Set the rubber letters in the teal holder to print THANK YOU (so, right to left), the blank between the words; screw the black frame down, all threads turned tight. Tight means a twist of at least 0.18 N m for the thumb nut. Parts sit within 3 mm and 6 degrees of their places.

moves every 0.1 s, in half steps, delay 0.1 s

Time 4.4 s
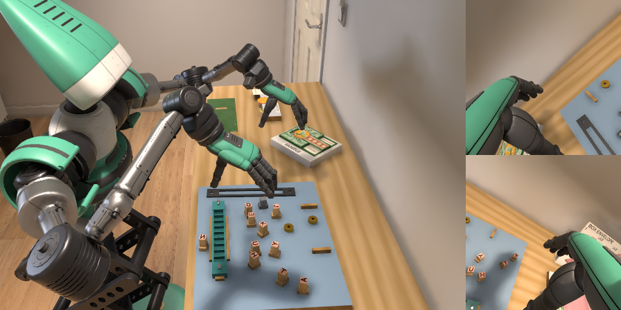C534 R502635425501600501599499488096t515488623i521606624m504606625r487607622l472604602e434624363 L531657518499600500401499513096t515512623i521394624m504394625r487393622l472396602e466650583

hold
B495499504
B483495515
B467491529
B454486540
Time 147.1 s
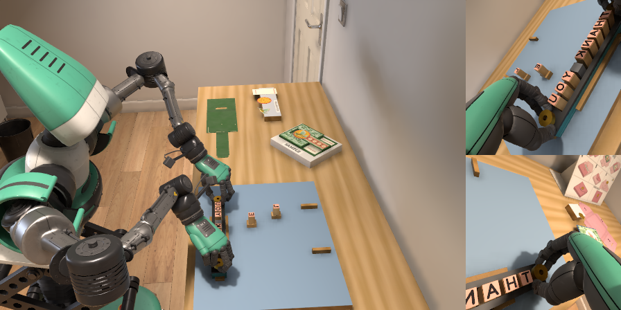C534 R486706435504600497572495431020t514529624i524564625m506564625r490542556l478542551e439640374 L482707498505600498412505547019t516472624i524438626m506437625r490458557l478458551e428640588

hold
hold
R500498500500492500500t502509498i499494499m500496499r500501500 L498500499500490500500t500489497i499506498m500505498
R498498499500478500500t501503499i500498499m500499499 L498500499500478500500t500496499i500502499m500502499
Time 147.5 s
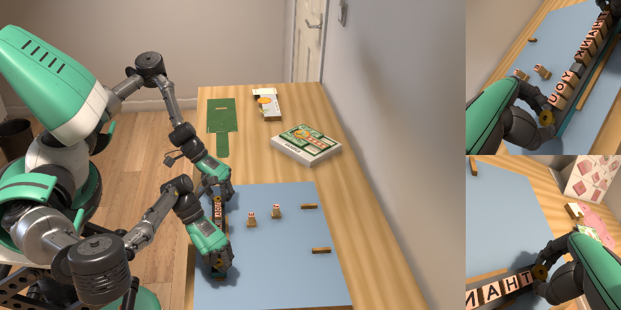C534 R486706435503600497572496431020t514529624i524564625m506563625r490542556l478542551e440640375 L482707498505600498412505548019t516472624i524438626m506437625r490458556l478458551e428640588

R498498499500454500500t500499500i500501500m500501500r500499500 L498500499499454502500t500501500i500499500m500499500
R498500499500430500500t499499500i500501500r500499500e442512446 L498498499499430502500t501501500i500498500m500499500
R500500500503410499500t499498500i500502500m500502500 L498498499498410499500t501502500i500498500m500499500
R498500499503400499500t499498500i500502500m500503500 L498498499498400499500t501503500i500498500m500498500e563486415
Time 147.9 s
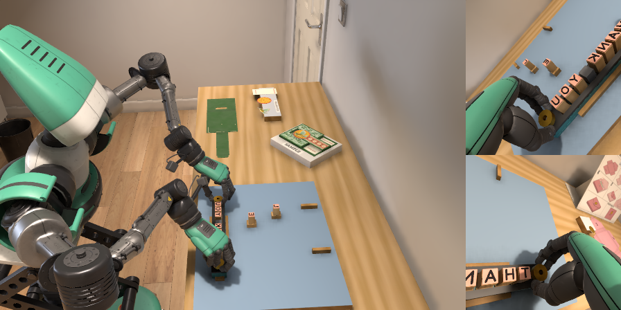C534 R486706435503600498592496461023t515528624i524566626m506565625r490541556l478542551e429643364 L482707498504600499401504513023t515473624i525436626m506434626r490458556l478458551e435639580

R498500499501394498500t500496500i500504500m500504500 L500500500498394499500t500505500i499494500m500494500r500501501l500501501
R501500498499396497500m500504500 L500500500499394502500i499493500m500495500r500503503l500500503e557496401
R501500498502410497500r500499504l500500503 L500500500501410503500t500502501i499495500r500502506l500502505
R503498499504432498500i499501500r500499503l500499503 L500498500502430501500l500501503
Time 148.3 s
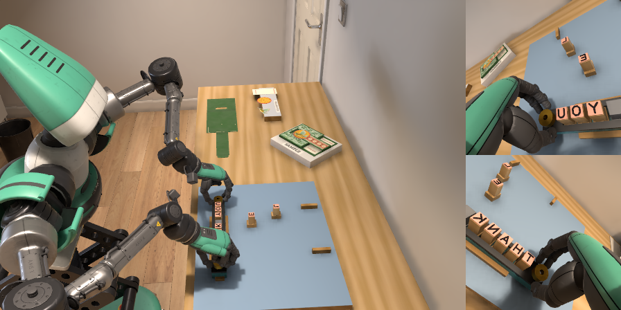C534 R485706435503600500597497523030t515524624i524570626m506569625r490541556l478542551e416649356 L482707498505600501413505452032t515477624i524430626m506430626r490459557l478459552e444638567

R503498499503460499500r500499507l501498506 L499498502502460501500t500499500i500501500l501502504
Rl500499503e498494499 L499500502500484500500r500500502
Rl501498504 Lr500500502l501501503
Rr500500502l501499503 Lr500500502
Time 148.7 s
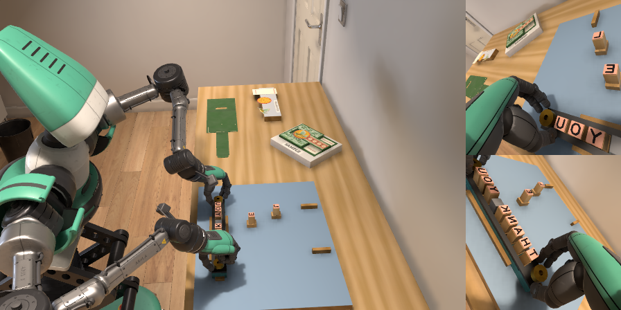C534 R486706435503600503585496553032t515524624i524570626m506570625r490540563l478540556e411650354 L482707498503600503433505426033t515477624i524429626m506429626r490460563l479461558e448639559

R498500499r500500502 Lr500500502
Rt500504500i500494500m500496500r500500502l500500502 Lt500495500i500506500m501506500r500500502l500500501
hold
Rt500504500i500494500m500496500 Li500506499m500506499
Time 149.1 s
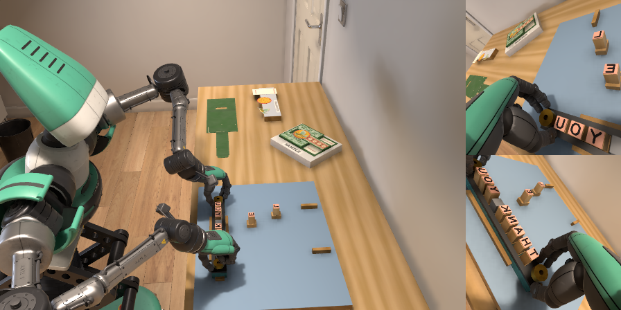C534 R486707435503600503585496553028t515525624i524568626m506568625r490540566l479539559e411650354 L482707498503600503433505426028t516475624i524432626m506432626r490460565l479461559e448639559

Rt500504500i500494500m500496500 Lt499496500i500506499m500506499
Rt500501500i500499499m500496500 Lt499501500i500501500m500506500
Rt500499500i500500499m500495500 Lt499500500m500501500
Rt501504499i500496499m500499499 Lt501494498i499502499m500501499l500500499
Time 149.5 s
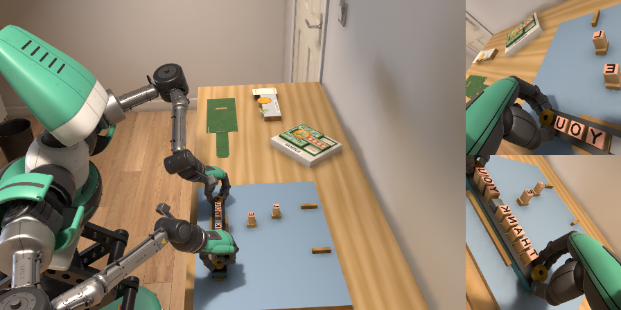C534 R486706435503600503585496553023t515527624i524564626m506565625r490540566l479539560e411650354 L482707498503600503433505426022t515473625i524436626m507437626r490460566l479461560e448639559

Rt501509498i499493499m500498499r500501498l500500498 Lt501488497i499505498m500503498r500500497l501500497
Rt501511497i499493499m500497498r500500497l501500497
Rt501510498 Li499505499m499504498r500500497l501499497
R497500501500516500500t501510498m500496498r500500497l501501497 L500498500500516500500r500500497l501499497
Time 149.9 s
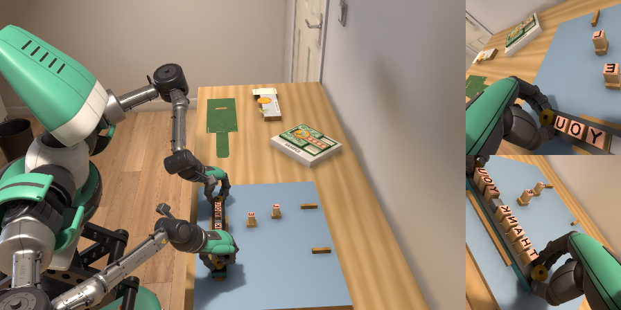C534 R486706435503600503585496553021t515528624i524563626m506564625r490540564l479539558e411650354 L482707498503600503433505426020t515472624i524436625m507437625r490460564l479461557e448639559

R497500501499544502500i499493498r500500497 L500498500500544500500i499506499
R497500501499574502500l500500498 L500498500501574498500r500500497l500500498e468488563
R497500501499596502500t502511497i499492498m500494498r500500497l500500498 L500498500501596498500t501490498r500500497l500500498
R497500501500610500500t503512497m500493498l500500498e590476549 L498498499503610499500l500500498e438496595
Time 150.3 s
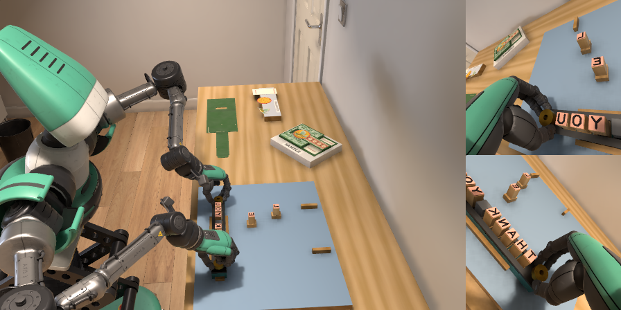C534 R486706435503600502596497529020t514529624i524563626m506565625r490540561l479540555e414649355 L483707498504600502415505447020t515471624i523436626m506438625r490460560l479460554e445638565

R499500502499616502500t503513497i498491498r500501497l500501498 L499500502503614499500t501488497i499507498m500504498r500499498l500499498
R498500503499608502500l500501498e605472581 L499500502503608499500t501487497m500505498
R499500502499594502500r500501498e586470577 L500500500500594500500t501487496i499508497m500506498r500499499
R497500501497566501500r500501499l500501499 L500498500498566499500r500499499l500499499
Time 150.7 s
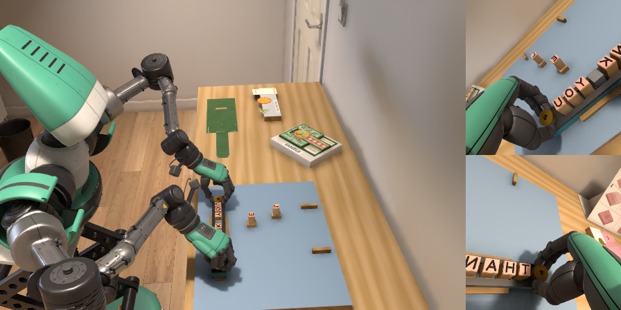C534 R486706435504600499589496455020t514529624i524563626m507565625r490541558l478540552e432644367 L483708498504600500402504519019t515471624i523436626m506438625r490460558l479460552e433639583

R497500501499534502500 L498498499498532499500
R496500499499510502500 Li499508498r499499499
Rt503513496i498491497m499493497r499501499
hold
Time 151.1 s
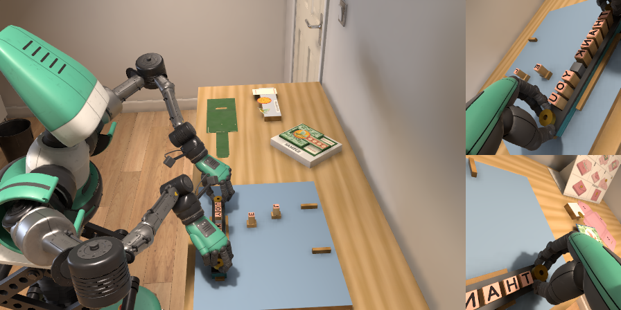C534 R486706435504600498572496431020t514529624i524563626m507565625r490542557l478541551e439642374 L483708498505600498412505547019t515471624i523436625m506438625r490459557l478459551e428641588

R497500501499498502500t502510497i499493498m500495498r500501499 Lt501490498i499506499m500504499r500499499
R498500499501490503500t501503499i500498499m500498499r501500500 L498500499500492500500t500497499i500502499m500501499r500499500
R498500499501478503500t500499500i500501500m501501500 L498500499500480500500t500501500i500499500m500499500r500501500
R497500501500454500500t500499500m500501500 L498500499500454500500t500501500m500499500r500501500e526488471
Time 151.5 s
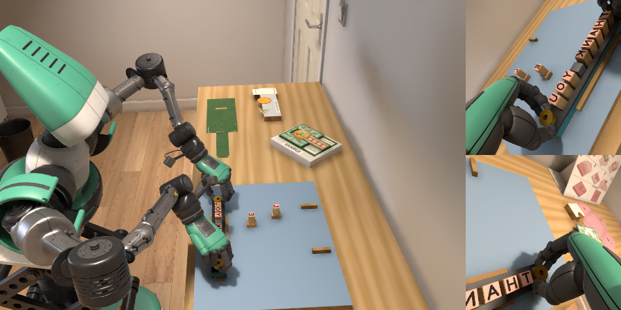C534 R486706435503600497575496434021t515528624i525564626m506565625r490542556l478541551e438642373 L483708498505600498410505544021t515472624i524436625m506437625r490458556l478458551e429641588

R497500501500430500500t499498500i500502500m500502500 L498498499499430502500t501502500i500498500m500498500
R498500499501410498500t499497500i500502500m500502500e418520432 L498498499499410502500t501502500i500497500m500498500
R499500497501398498500t499494500i499506499m500506500r500499502l500499501 L498498499500398500500t501504500i500495500m500494500r500500502l500501501
R500498500501394498500t500496500i499507499m500505500r499499502l500500503 L500498500500392500500t500503500m500494500r500501504e565486401
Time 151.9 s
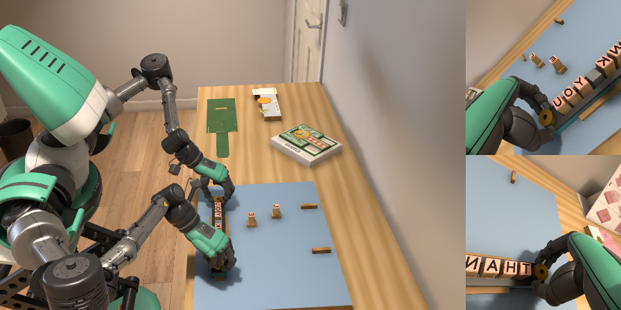C534 R485706435503600499595496469026t515526624i525567626m506567625r491542556l478541551e429644364 L482708498504600499400504505025t515474624i524433625m506434625r490459556l478459551e435639580

R501498498501396498500i499504499m500502500r499499506l500499503 L500500500500394500500r500499505l501502505
R503496499502410497500i500501500r500499504l501497504 L500498500500408500500m501499500r500501506l501501504
R504498498502430497500i500499500l501498504 L500500500500430500500e528498435
R503498499502460497500i500499500r500500502 L500498500500460500500r500501503l500500502
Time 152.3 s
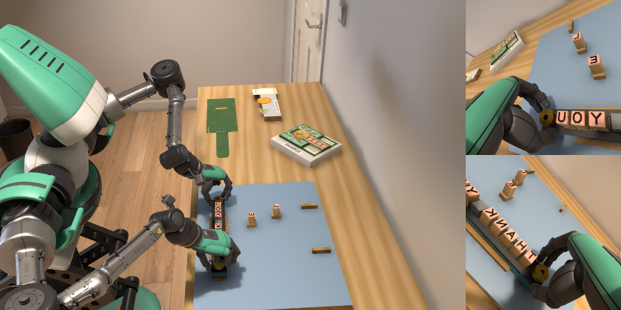C534 R486707435503600501591496542034t515523624i524572625m506571625r490540562l479539556e412651354 L482707498504600502424504435033t515477624i524429625m506429625r490460563l479461555e447638560

R500498500503484499500 Lr500500502
Rr500500502l500500502 Lr500500502l500500502
R500498500500500500500r500500502 L499500502l500500502
R500500500r500500502
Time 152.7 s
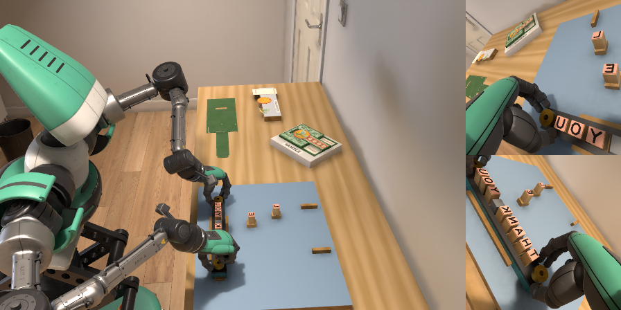C534 R486706435504600503585495553034t515522624i524571625m506571625r490540564l479539558e411651354 L482707498503600503432505426033t515477624i524429625m507429625r490460565l478461557e448638558

Rr500500502 Ll500500502
hold
Rt500504500i500496500m500495500 L500500500500498500500t500496500i500505500m500505500
hold
Rt500504500i500496500m500495500 Lt500496500i500505500m500505500
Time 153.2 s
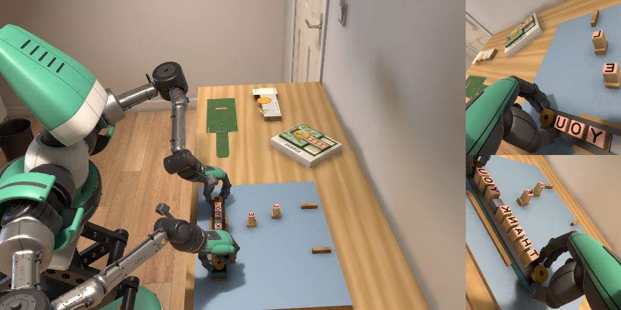C534 R486706435504600503585495553030t515524624i524569625m506568625r490540566l479539559e411651354 L482707498503600503433505426029t515475624i524432626m507432625r490460566l478461560e448638558

Rt500504500i500496500m500495500 Lt500496500i500506500m500505500
Ri500496500m500495500 Li500506500m500505500
Rt500499500i500495500m500499500 Lt500501500i500502500m500501500
Ri500495500 Lt500495499i499503499m499502499r500499499l501500499
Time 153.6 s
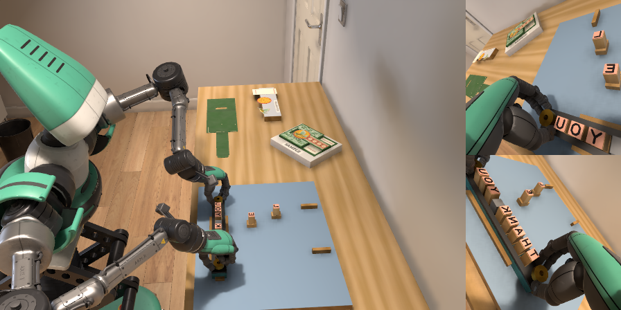C534 R486706435504600503585495553023t515526624i524564625m506564626r490540566l479539559e411651354 L482707498503600503433505426022t515473625i524436626m507436626r490460566l478461560e448638558

Rt500504499i500499500m500497499 Lt501489497i499505498m499504498r500500497l501500497
Rt501510498i499497499m500494498r500500498l500501499 Lt501485496i499507497m500506497
Rt501512498i499496498m500494498r500500497l501500497 Lr500500497
R497500501499516502500t501510498l501501497 L500498500501516498500t501486497i499508498m500507498r500500497l501500498
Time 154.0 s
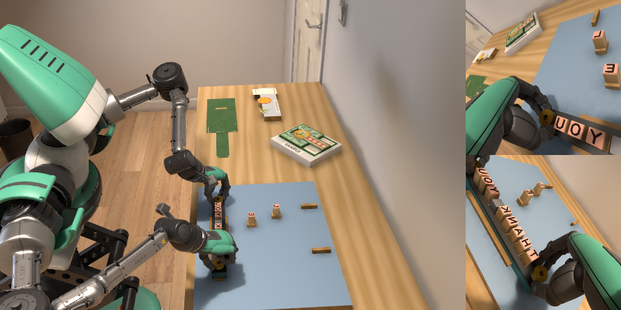C534 R486706435504600503585495553021t515527624i524564626m507563625r490540565l478539559e411651354 L482708498503600503433505426020t515471624i524436625m506437625r490460563l479461557e448638558

R497500501499544502500t501510498i499495498m499494498r500500497 L500498500501544498500l501500498
R497500501499574502500r500500497l501500498 L500498500500576500500r500500497l500500498e468486560
R499500502500596500500t502511497i499494498m500493497l500500498 L499498502502598501500t501489497m500506498r500500497l500500498
R499498502500610500500t502511497i499493498m500492497r500500497l500500498 L500498500503610499500t501491497i498506498m500505498l500500498
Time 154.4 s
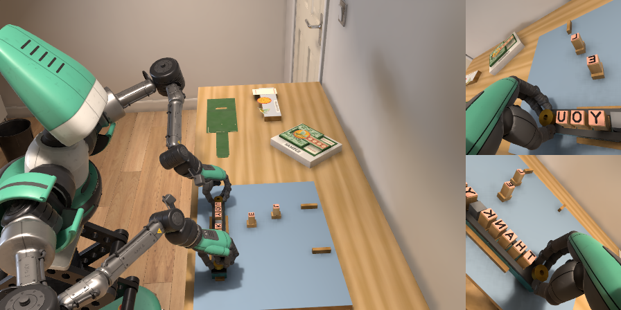C534 R486707435504600501599496512020t514529624i524564625m506564626r491540561l479539555e418649357 L482708498504600502407504463020t515471624i524436626m506437626r490460560l479460554e442636569

R499498502500616500500t502513497i499492498m500491497l500500498 L500500500501614498500t500490497i498507498r500499498l500499498e433514599
R499498502499608502500r500501497l500501498e604464582 L500500500501608498500t500488497l500499498
R499498502499594502500l500501498 L500498500500594500500t501486497i499507498m500506498r500499498
R499498502499568502500r499501498 L500498500500566500500t501486496i499508498m500506497r499499499l500499499
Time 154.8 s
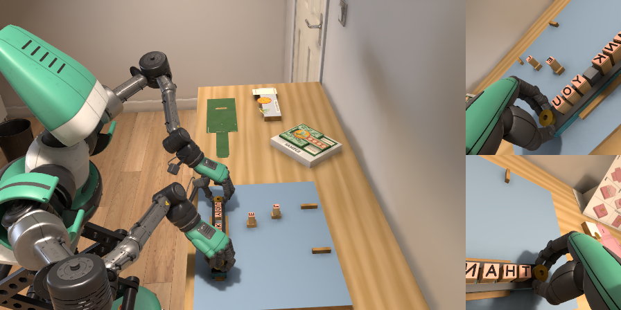C534 R486706435503600498582496442020t514529624i524564625m506563626r491541558l479540552e436643370 L483708498504600499406504534020t515472624i524436626m506437625r491459557l479459552e430639585

L500498500498532499500l500499499
R497498501500510500500r499501499l500501499 Lr499498499
R497498501500502500500
hold
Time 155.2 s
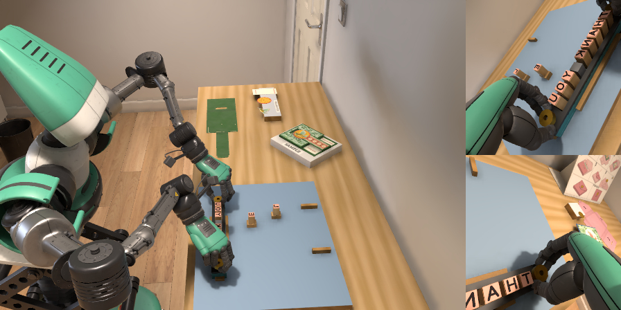C534 R486706435503600498572496431020t514529624i524564625m506563626r490542557l478541551e439643374 L483708498504600498412505547020t515472624i524437626m506437625r490458556l478458551e428640588

Rt503513496r500501499
R497500501500498500500t502510497i499494498m500493497 Lt500489497i499506498m500504498
R497500501500490500500t501503499i500498499m500498499 L498500499500492500500t500496499i500502499m500501499
R497498501500478500500t500499500i500501500m500501500r500499500e484494487 L498500499500480500500t500501500i500499500m500499500
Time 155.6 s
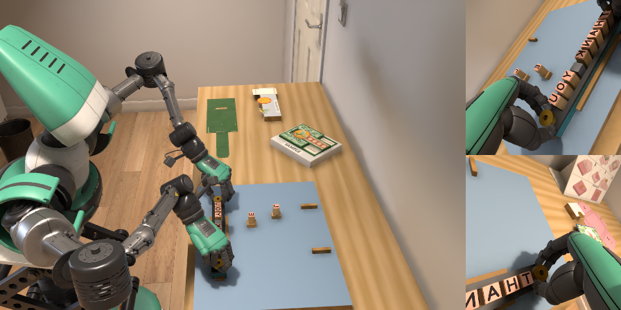C534 R486706435503600497572496431020t515529624i524564625m506563626r490542556l478542551e440643374 L483708498504600498412505547020t515472624i524437626m506437625r490457556l478458551e428640588

R500498500500454500500t499498500i500501500m500501500 L498498499500454500500t500501500i500499500m500499500
R500500500500430500500t499498500i500501500m500502500 L498498499500430500500t501502500i500498500m500498500e542482454
R498500499501410498500t499497500i500502500m500502500 L497500498500410500500t501502500i500497500m500498500
R498500499501400498500t500495500i500505500m500506499r500500502l500499501 L498500499500398500500t501505500i500494500m500494500r500501501l500501501e564482413
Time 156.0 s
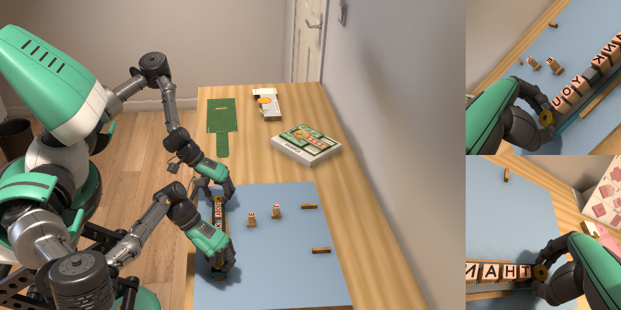C534 R486706435503600498592496461025t514527624i524566625m506566626r490541556l478542551e433644368 L482708498505600499401505513025t515474624i524434626m506435625r490457556l478458551e432638583

R499498497501394498500t500496500m500506499r500499504 L498498499498392499500t500504500r500503503l501502503
R501498498501396498500t501498500m500504500r500499503l501498505 L500498500498394499500t500502500r500502506l501502505e556498403
R502498497502410497500m500501500r500499506l501499504 L498500499499410502500r500501504
R504498498502432497500m500499500 L500500500501430503500i499500500r500500503
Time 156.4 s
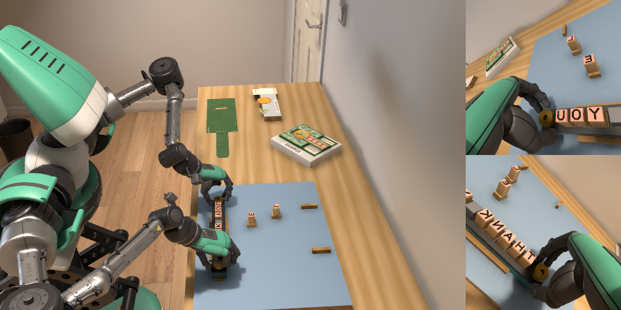C534 R485707435503600501595497531034t515523624i524571625m506572625r490540560l479540554e416650356 L482707498505600502417505445034t515478624i524429626m506429625r490460560l479461555e444637566

R503498499501460498500r500500504l501499503 L499500502502460501500r500500502l500500502
Rr500500502 L499500502r500500502
Rr500500502l500499502 Lr500500502l500500502
Rl500500502 L500498500500500500500r500500502
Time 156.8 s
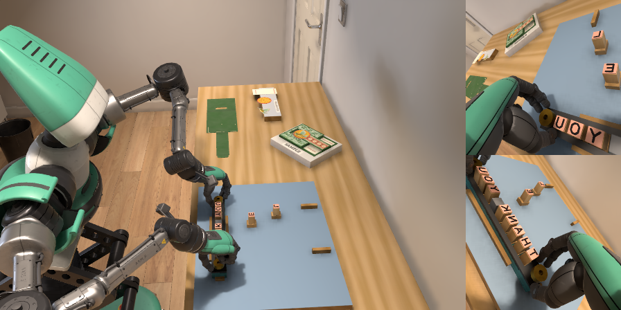C534 R486707435504600502585496553033t515523624i524571625m506571625r490540565l479539558e411652354 L482707498503600504433505426034t515478624i523429626m506429625r490460563l478461557e448638558

Lr500500502l501500502
Rt500504500i499495500m500495500 L500500500t500495500i500506500m500505500r500500502
hold
Rt500504500i500495500m500495500 Li500506500m500505500
Rt500504500i500495500m500495500 Lt500496500i500506500m500505500
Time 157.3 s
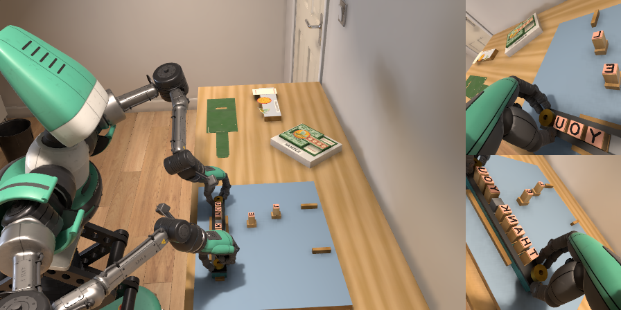C534 R486707435504600502585496553026t515526624i523567625m506567625r490540566l479539559e411652354 L482707498503600504433505426025t515474624i523434626m506434625r490460566l479461560e448638558

Rt500499500i500495500m500495500 Lt499501500i500504500m500505500
Ri500495500m500495500 Li500501499m500505500
Rt500505499i500498499m500498499 Lt500495499i500504499m500501499
Rt501512497i499497498m500497498r500501498l500501498 Lt501488497i499506498m500502498r500500497l500500498
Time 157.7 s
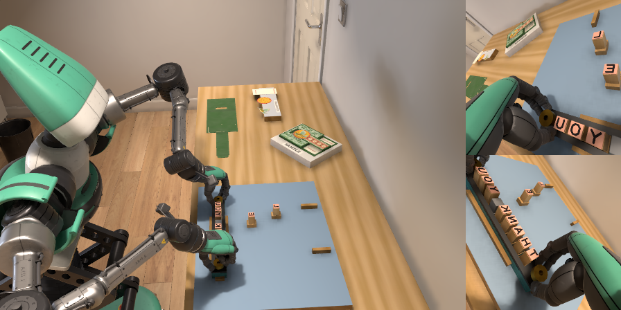C534 R486706435504600502585496553023t515525624i524563626m506563626r490540566l479539559e411652354 L483707498503600504433505426023t515475624i524436626m506437626r490460566l479461560e448638558

Rt502517496i499495498m500495497r500500497l501500497
Rl501500497 Lm500503499r500500497l501500497
R499500502500516500500i499493498m499494497r500500497l501500497e503490502 L500498500500516500500m500504499r500500497l501499497e495490508
R497500501501544503500r500500497 L500498500500544500500t501490498i499507498
